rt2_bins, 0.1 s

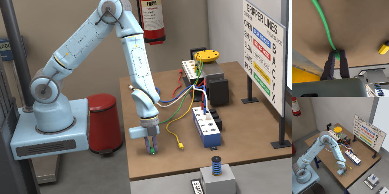R 430 -237 15, 2 -24 -97, 100 9 0, 13. Camera 370 -1591 870, 4 90 -43, 99 -9 -11

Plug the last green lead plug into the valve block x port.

0 128 128 131 134 123 123 254
